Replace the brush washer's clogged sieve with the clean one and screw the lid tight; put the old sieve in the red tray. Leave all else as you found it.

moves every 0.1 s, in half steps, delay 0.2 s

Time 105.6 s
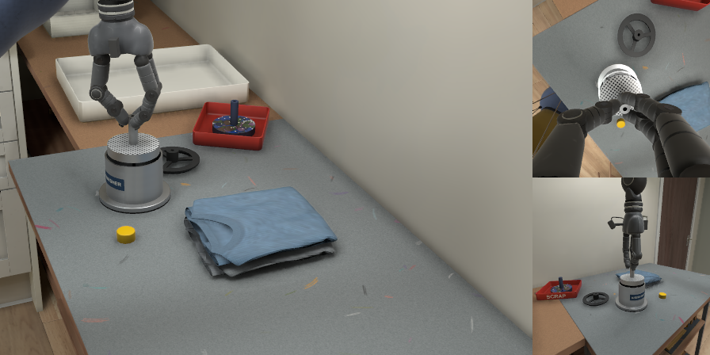C529 R448655585510599496599490491001t500488676i515509678m485513678e475531493

hold
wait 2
R499500499m500490496
R499496499
R497494500
R497492500
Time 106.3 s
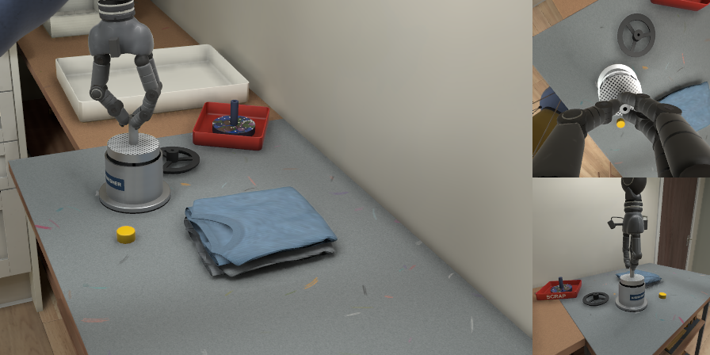C529 R448655585509599496599490491001t500488676i515509678m485513678e475531492

R497492500
hold
hold
hold
hold
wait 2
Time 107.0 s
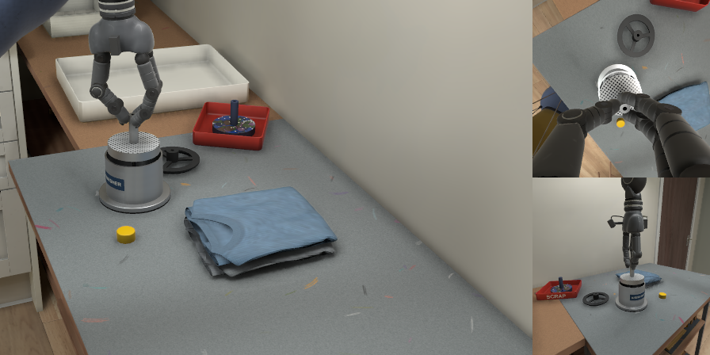C529 R448655585509599496599490491001t500488676i515509678m485513678e475531492

R496498499
R493498499501500496500
R494502500
R494504500
R497506500
R497504500
Re503502500
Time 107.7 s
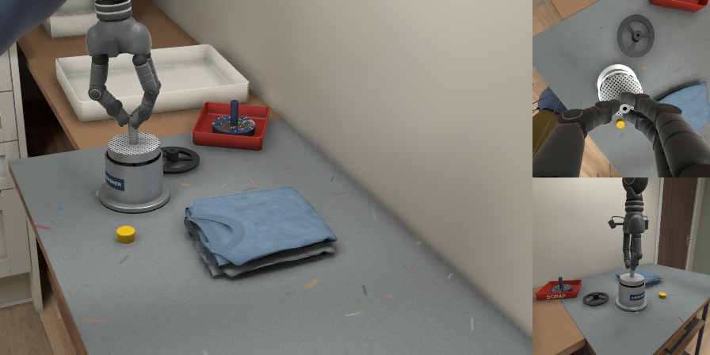C529 R447655585511599497599489491001t500488676i515509678m485513677e475531493

R497504500
hold
hold
hold
hold
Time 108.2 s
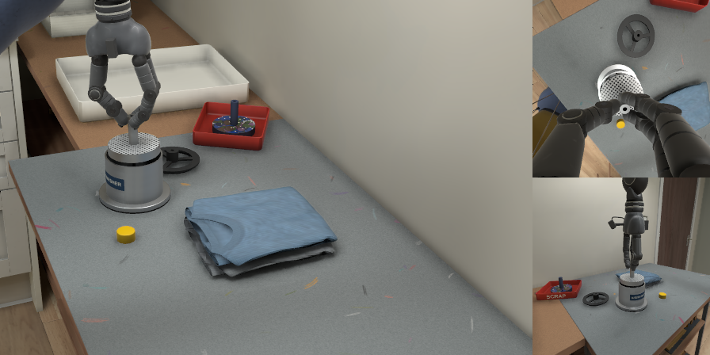C529 R447656585511599497599488491000t500488676i515509678m485513677e474530493

R499504499
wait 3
R497500500
R497496500
R497494500
R497492500
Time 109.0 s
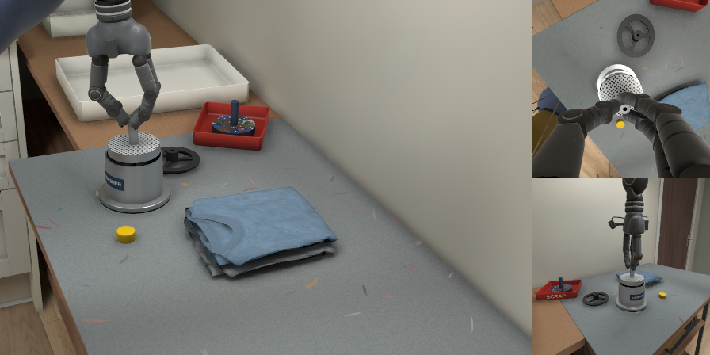C529 R447655585511599496599489491001t500488676i515509678m485513677e474530493

R497492500
hold
hold
hold
hold
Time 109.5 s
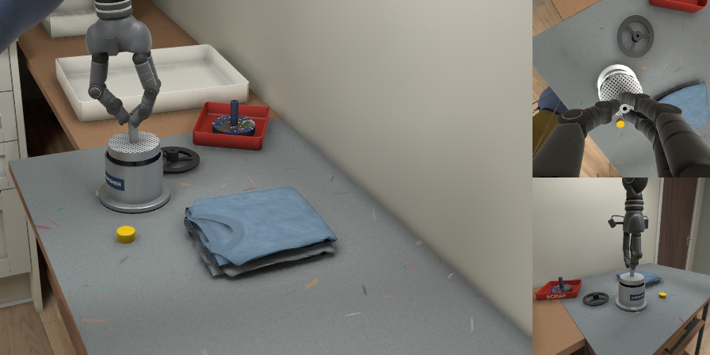C529 R447655585511599497599489491001t500488676i515509678m485513677e474530492

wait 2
R499498499503498503500
R497500497504498504500
R497502497
R497504500
R497504503
R497504500
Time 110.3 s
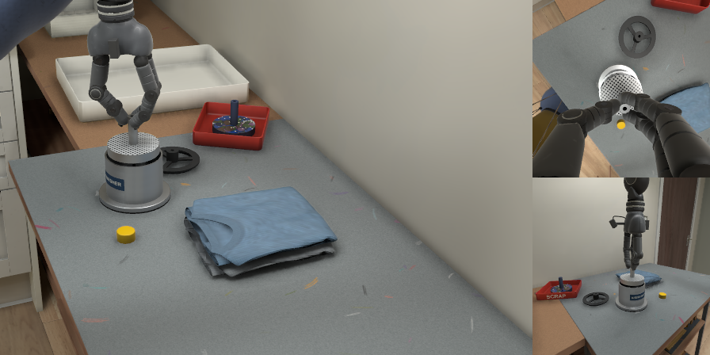C529 R447655585509600498599491492001t500488676i515509678m485513677e476531490

R499502499
hold
hold
hold
hold
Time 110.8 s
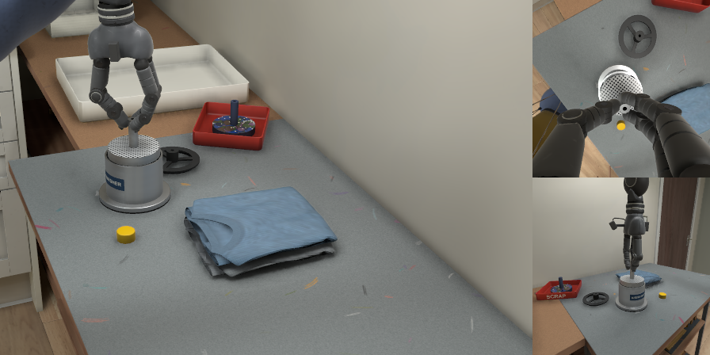C529 R448657585509600498599491492001t500488676i515509678m485513677e476532491

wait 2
R497516500t500510496i500497499m500488495
R497536500
R497552500m500487495e514528520
R497554500e515528518
R496552499500500500500e517530520
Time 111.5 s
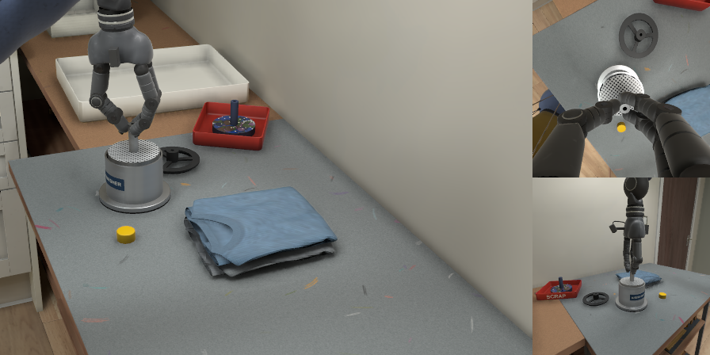C529 R448662585509600498599491492000t500488676i515509678m485513677e478535493

R496548499e517532517
R497536500e513526513
R497526500t500508496i500498499m500489495e511520509
R497518500t500507497m500489496e508514506
R497516500i500499499m500490496
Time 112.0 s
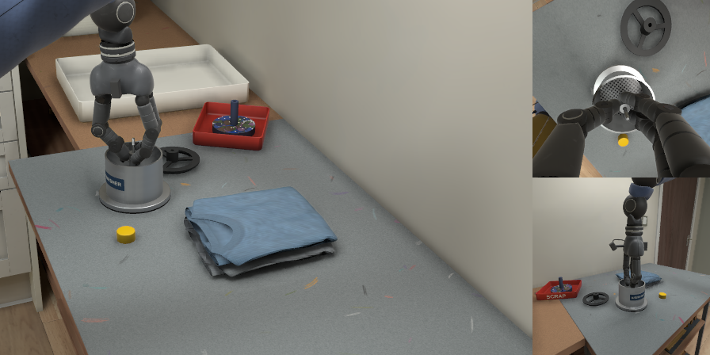C529 R448675585509600498599491492000t500488676i515509678m485513677e481541498

R497510500
R499510499t500508497i500498500m500489496
Rt500509496i500496499m500487495
hold
Rt500507497i500497499m500490496
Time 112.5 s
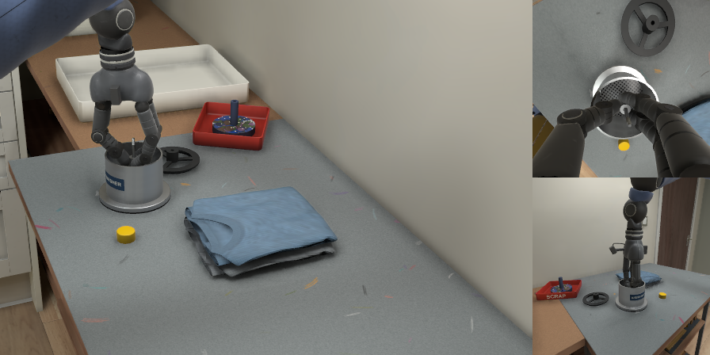C529 R448676585509600498599491492000t500489675i515509677m485513677e481542498

R499504499500502500500t500502499i500499500m500497499
R496498499500504500500t500499500i500501500m500501500
R496498499t500498500i500503500m500502500
R497496500t500497500i500504500m500503500
R499484499t500496500i500505500m500503500
R499470499m500503500
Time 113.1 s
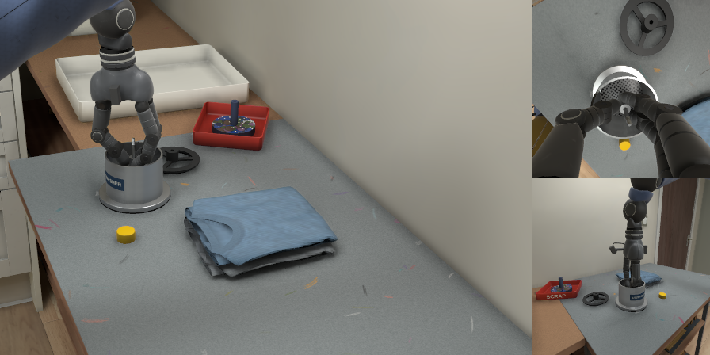C529 R448676585509600498599491490003t500487675i515510677m485515677e481542498

R497456500i500504500
R497452500i500503500m500501500
R497460500t500499501i500503501m500499501
R497472500t500498501i500503501
R497484500
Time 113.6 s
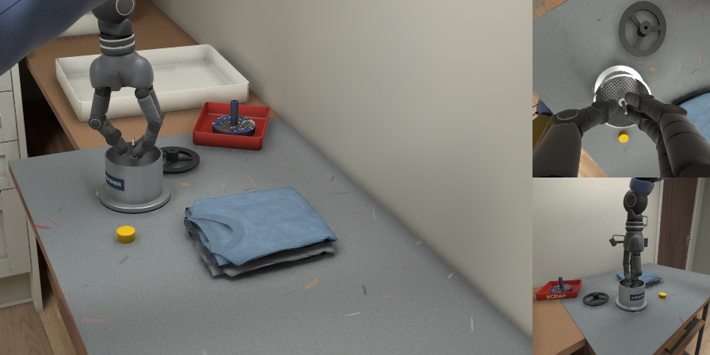C529 R448668585509600498599491490011t500483676i515515677m485518677e479538494

hold
hold
Rt500499500
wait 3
R497478500t500492500i500509500m500509500e496488493
R500458506500502500500t500487500i500513500m500513500e489480489
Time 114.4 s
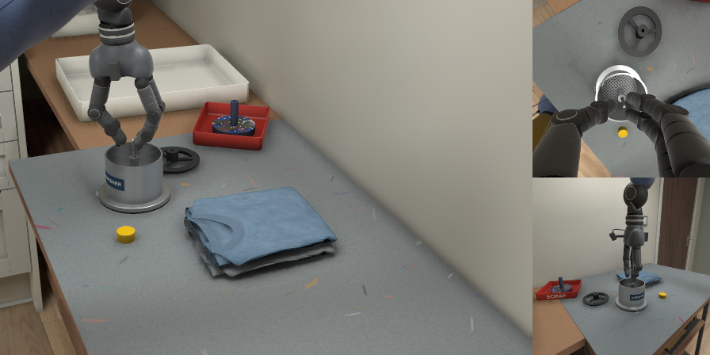C529 R448665585509600498599491490014t500481676i515517678m485517678e479537494

R510456533500504500500m500512500e487486507
R522470562500506500500e487500535
R532488584500508500500e486506556
R536500591500508500500
R535512589501510501500
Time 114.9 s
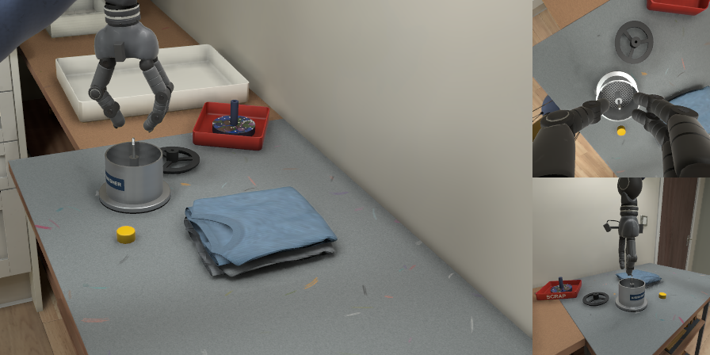C529 R450658591508600498599491488038t500468676i515529678m485530678e476533496

R534526585503510500500
R529548572503510497500
R522568557503510497500
R514578537503508500500e511552548
R507574521503508500500e514548534
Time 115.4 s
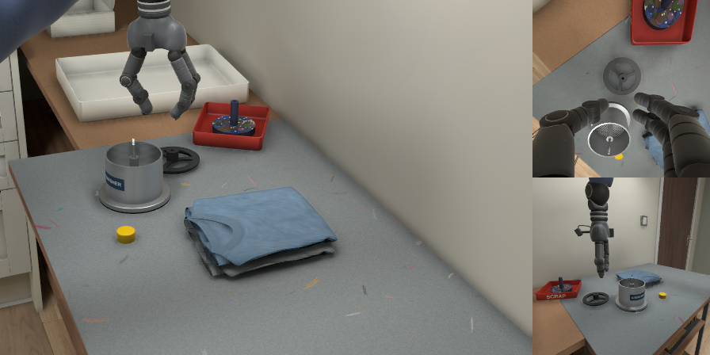C529 R460665615507600497597492478040t500468676i515530678m485531678e473543517

R500556508
R497538503
R497518500501502499500
hold
hold
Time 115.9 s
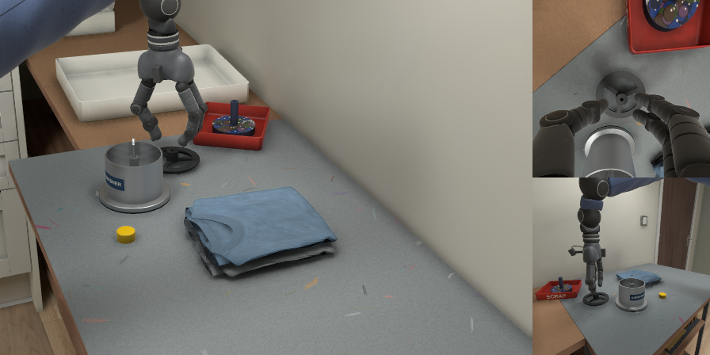C529 R462680620507600498596493474040t500468676i515530678m485531678e475550523

hold
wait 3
R497506497t500505500i500495500m500495500
R497514497
R499522499t500505500i500495500m500495500
R497524500t500505500i500495500m500495500
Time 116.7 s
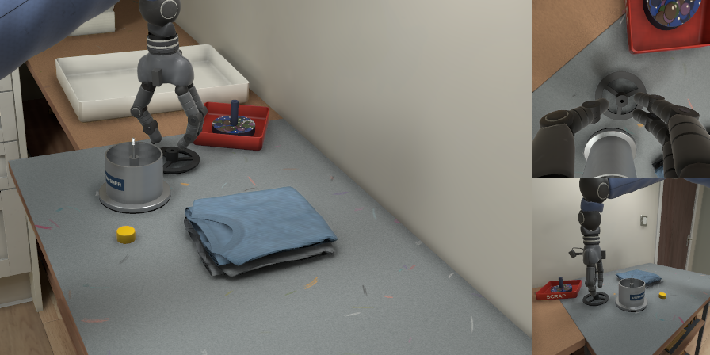C529 R462682619507600498596493473035t500470676i515528678m485529678e476552523

R497520500t500505500i500495500m500495500
R497514500t500505500i500495500m500495500
Rt500505500i500495500m500495500
Rt500505500i500495500m500495500
Rt500505500i500495500m500495500
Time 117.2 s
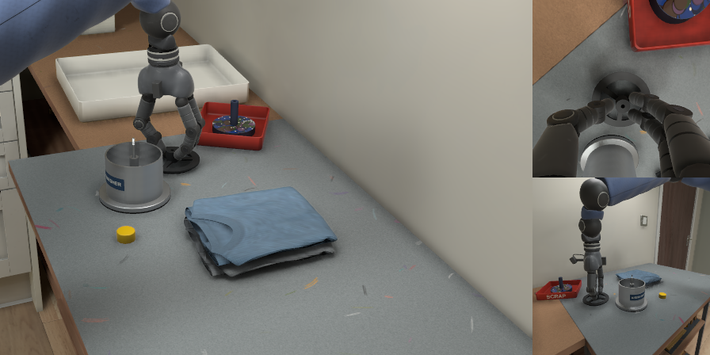C529 R462688619507600498596493473020t500478676i515521678m485521678e477555524

Rt500505500i500495500m500495500
Rt500501500i500499500m500499500
R497494500t500504498i500496498m500497498
R497476500t500508496i500494497m500494497
R497450500t500510496i500492497m500493497
R499426499
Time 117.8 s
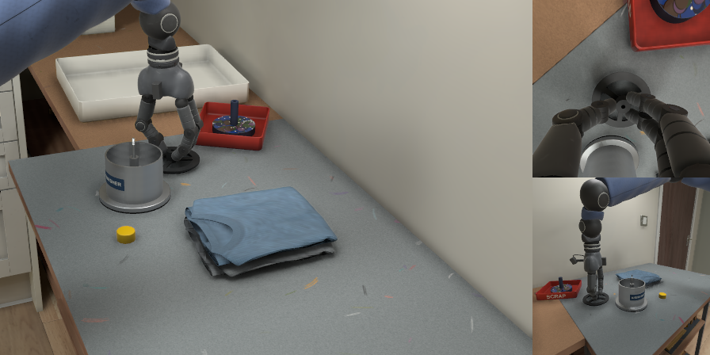C529 R462687619507600498596493473013t500481677i515517678m485517678e477554524

R496412496500498500500m500493498
R492402489500494500500e482448470
R487400476500490500500e480442460
R479414450500486500500
R468436425499486501500
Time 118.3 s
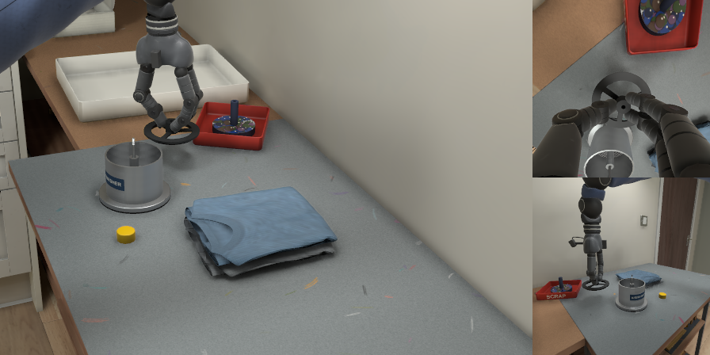C529 R462667618507600499597493476011t500482676i515516678m485517678e473541515

R462464408499486501500
R459484402497488500500
R459496405497490500500e517490432
R462500414499492501500e514492438
R471498433499492501500
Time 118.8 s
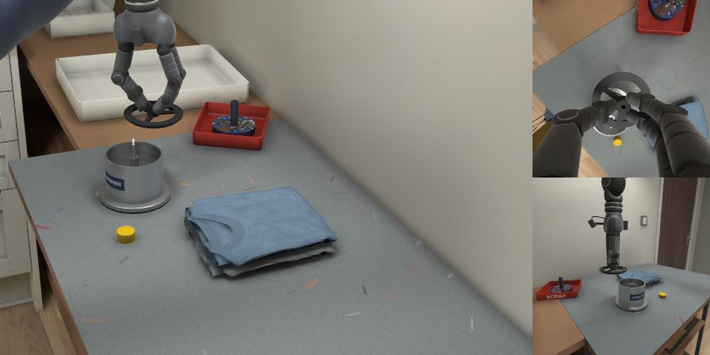C529 R453655596508600500599492488011t500482676i515516678m485517678e476533495

R479500456
R489500480
R494498494
hold
hold
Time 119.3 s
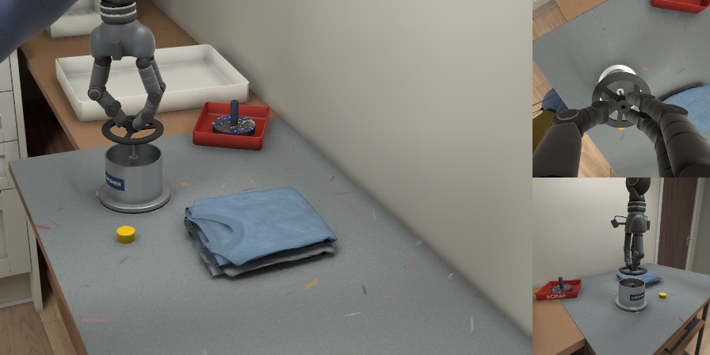C529 R448655583507600500599493492011t500482676i515516678m485517678e477532487

hold
R497498500
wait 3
R497512503
R497524508499500499500
R497524508
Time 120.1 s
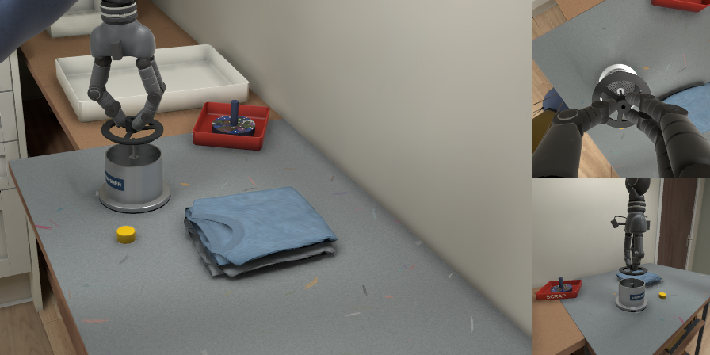C529 R448656584507600500599493492011t500482676i515516678m485517678e478533488

R497516503
R497516497501500499500
R497516497
R497514500
R496510501
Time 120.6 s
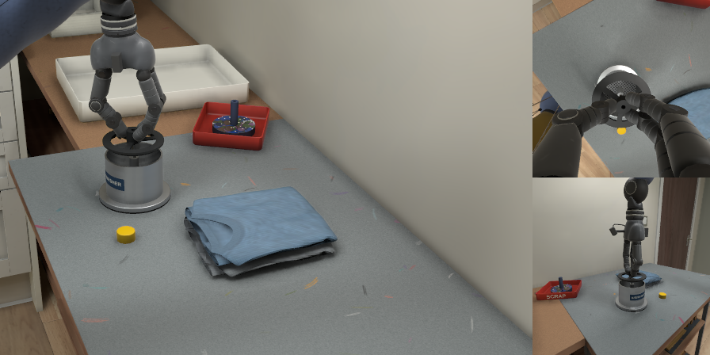C529 R448662584508600499599492492011t500482676i515516678m485517678e479535491

hold
hold
hold
hold
hold
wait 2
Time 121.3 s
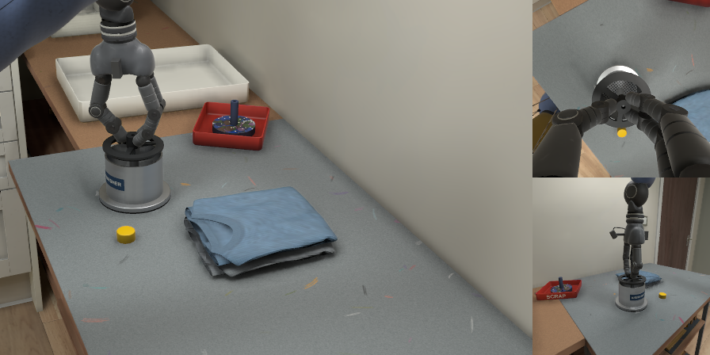C529 R448664585508600499599492492011t500482676i515516678m485517678e479536492

R497508500t500510496i500492497m500492497
R499518499t500511496i500491497
R499522499
R497516500
R497508500
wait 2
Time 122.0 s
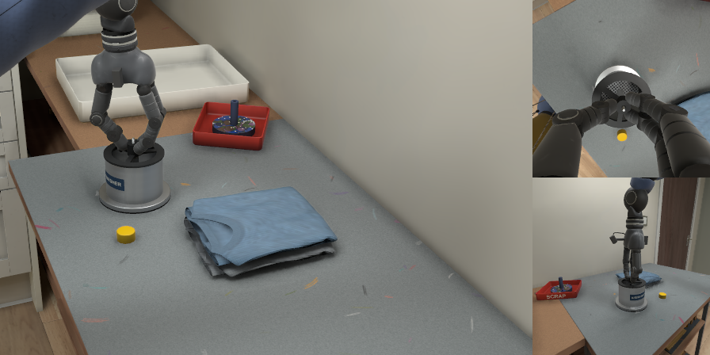C529 R448668585508600499599492492011t500483676i515516678m485517678e481539493

R497502500500502500500t500505498i500495499m500496499
R497500500t500499500i500499500m500499500
R497498500500502500500t500498500i500501500m500501500
R499494499t500498500i500503500m500503500e497496497
R497476500t500497500i500504500m500504500
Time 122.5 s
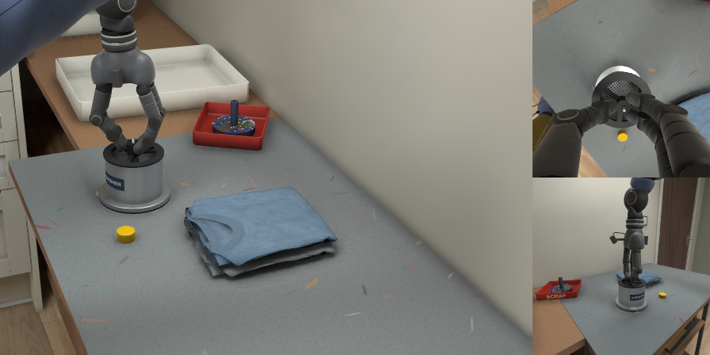C529 R448668585508600500599492491013t500481676i515517678m485517678e481539493

R496454496t500492500i500509500m500509500
R497448472499492501500t500485500i500516500m500516500
R500458441499484501500m500513500
R503476415499478504500i500509500
R503492401499476504500t500497500i500503500e522506400
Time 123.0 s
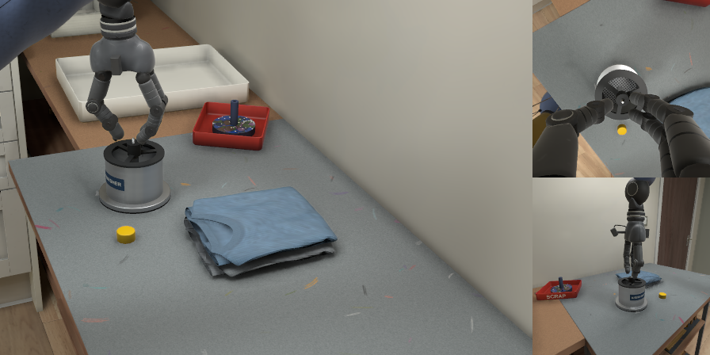C529 R448660581507600499600493495037t500470676i515529678m485529678e480534484

R502514397499474504500e523518401
R500530401499470504500e527530408
R502556417497468506500e534546432
R502574436497468506500e540560458
R500586458499472504500e551586480
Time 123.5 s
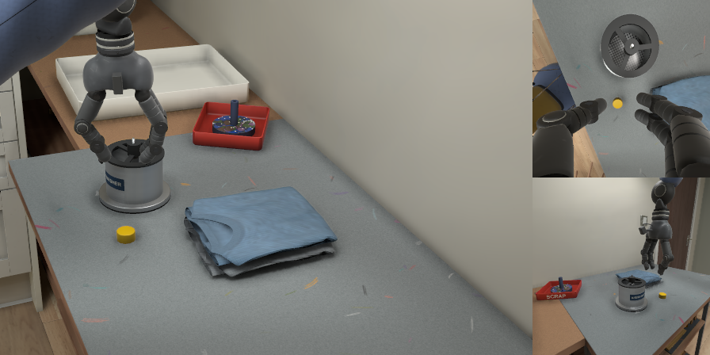C529 R449663555504600501598496519047t500465676i515534678m485534678e486539460

R499582476500478503500e548588495
R497564489499484501500e534560503
R496542496499488501500
R497518500
hold
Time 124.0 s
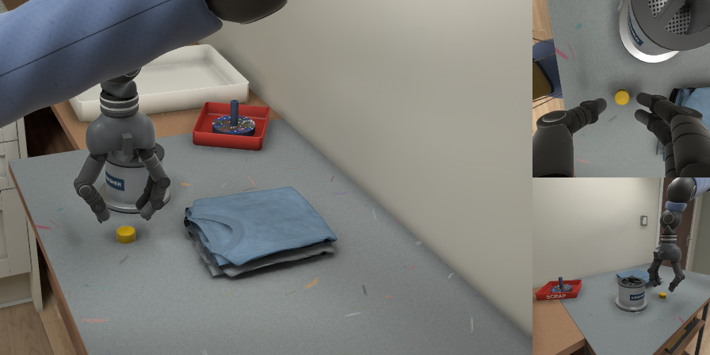C529 R450683547500600500592500540047t500465676i515534678m485534678e495555459

hold
hold
R497498500
hold
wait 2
R497504500t500505500i500495500m500495500
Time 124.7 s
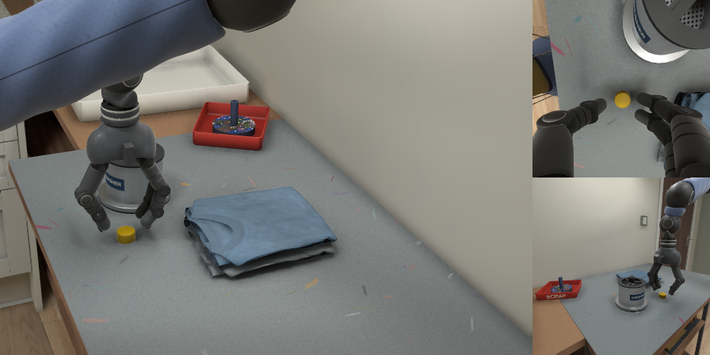C529 R450685547500600500591500541047t500465676i515534678m485534678e496556459

R496514501
R496520501i500495500
R497522500t500505500i500495500m500495500
R499520499i500495500
R497514500501500499500t500504500i500495500m500496500
Rt500504500i500495500m500496500
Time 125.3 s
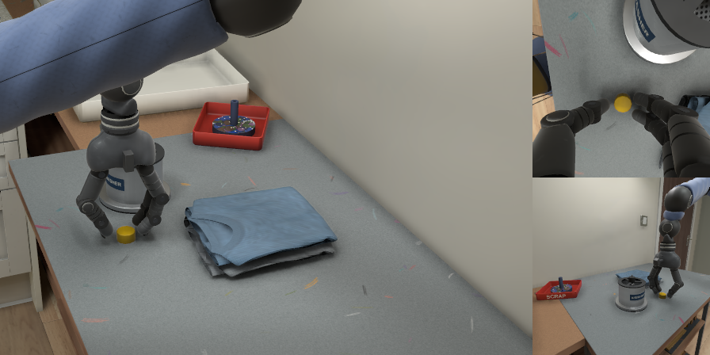C529 R450689547500600500591500541036t500470676i515529678m485529678e497559461

Rt500504500i500495500m500496500
Rt500504500i500495500m500496500
Rt500499500i500494500m500495500
Rt500502499i500498499m500499499
R499496499t500506498i500496498m500497499
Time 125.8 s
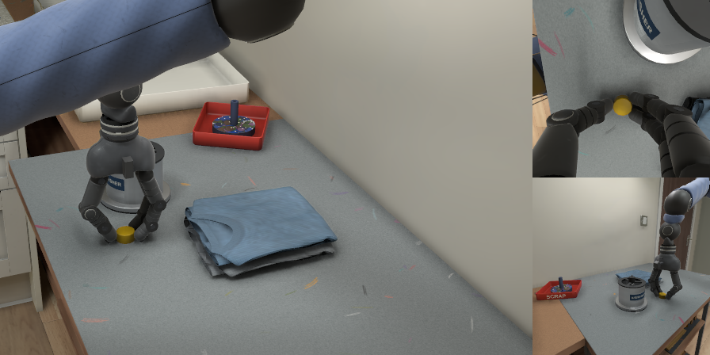C529 R450691547501600500591499541024t500475677i515522679m485523678e498560462

R497478500t500511496i500495497m500496498
R497454500i500494498m500494498e490476479
R496428501t500509497i500493498e483462472
R497410506500498500500m500493498e478456469
R497402517e475454477
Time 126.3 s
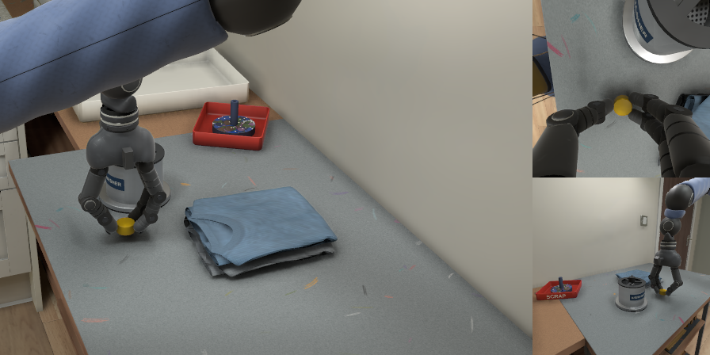C529 R450683547501600501591499541022t500477676i515521678m485523678e495555458

R498402530e473454493
R498412549499498499500e473456518
R497426568499496499500e474460542
R497450585e478468566
R497468593500498500500e483478579
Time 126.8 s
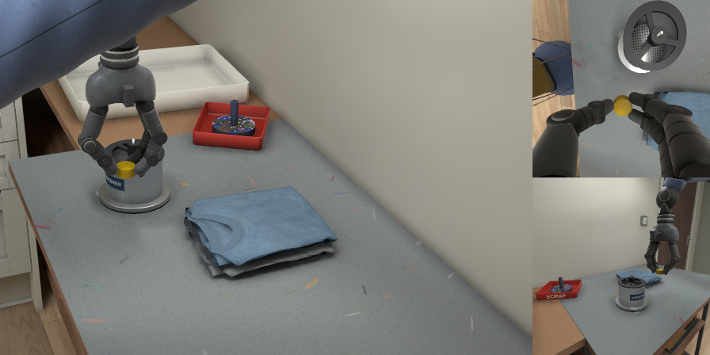C529 R450660557501600501590499543022t500477676i515521678m485522678e488542460

R498486592500498500500e487490581
R498496581e490498572
R498498561e493502552
R496496541e496502533
R496498518e500504514
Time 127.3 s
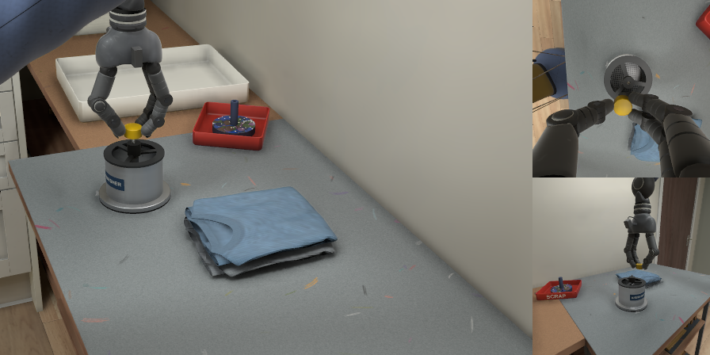C529 R450656578500600499590500544022t500477676i515521678m485522678e484538478

R497498506
hold
hold
hold
hold
hold
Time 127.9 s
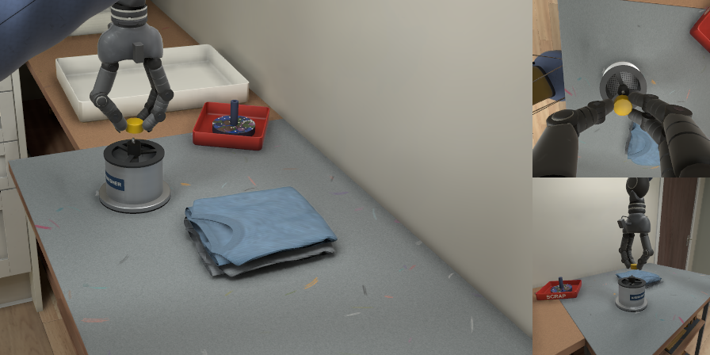C529 R450656582501600500590499544022t500477676i515521678m485522678e483538482

R491506511
R489516520
R491520517
R496518507
R497514500
R497512497
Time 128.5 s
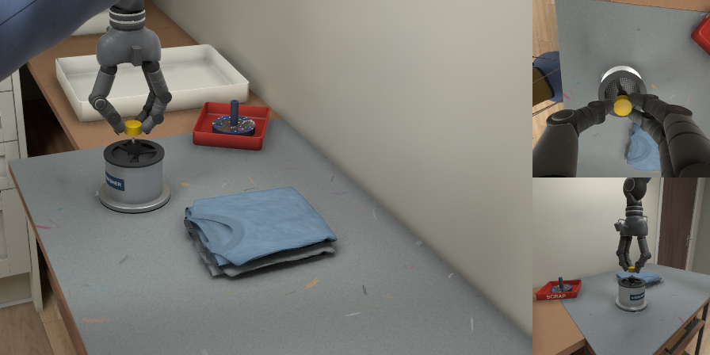C529 R448659585501600500590499544022t500477676i515521678m485522678e483540487

R497512500
R497510500
hold
R497500500
hold
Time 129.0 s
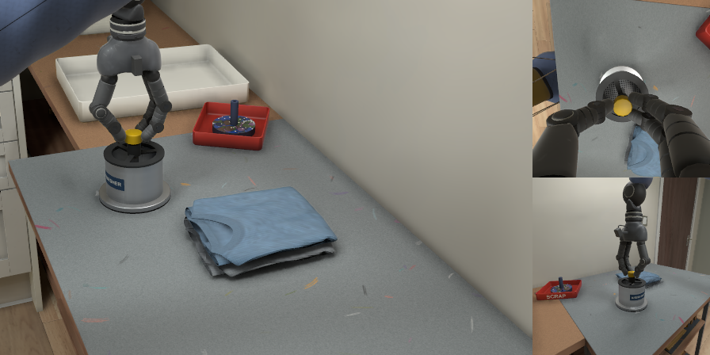C529 R448663584501600500590499544022t500477676i515521678m485522678e484541488

hold
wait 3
R497498500500514500500
R497498500501534501500
R497498503501562501500e508512500
R497498503500584500500
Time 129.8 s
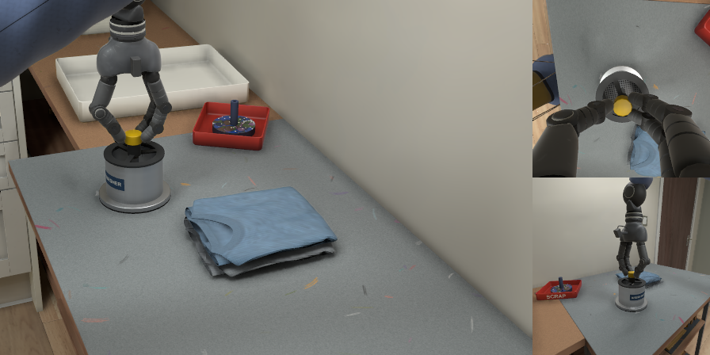C529 R448663585500600501594499534022t500477676i515521678m485522678e485542487

R497498503500594500500
R499498501500596500500e513522499
R499498501500598500500
R499498501500600500500
R499498501500598500500e511520500
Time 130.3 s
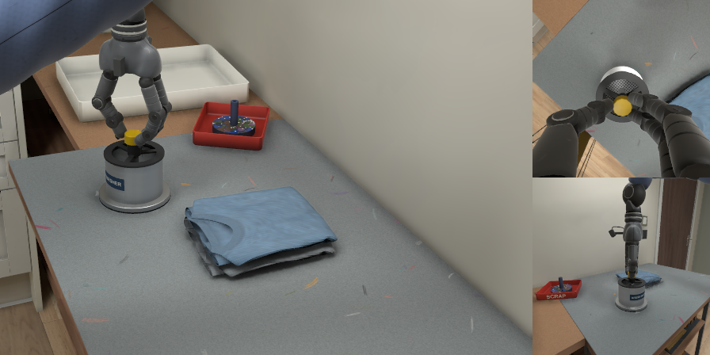C529 R449663585500600500588500453022t500477676i515521678m485522678e487546488

R497498500500598500500
R497498500500598500500e510518499
R497500500500600500500
R499498499500600500500e511520500
R499498499501598499500
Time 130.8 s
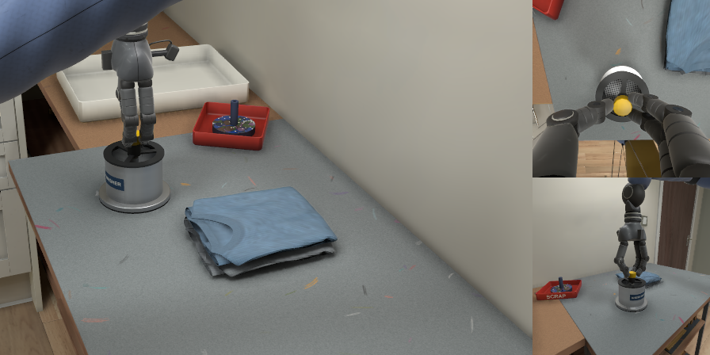C529 R449663585500600500517500401022t500477676i515521678m485522678e489550488

R499500499501598499500e510518499
R499498499500598500500
R499498499500600500500e510518499
R497500500500598500500
R497498500500594500500e507516501
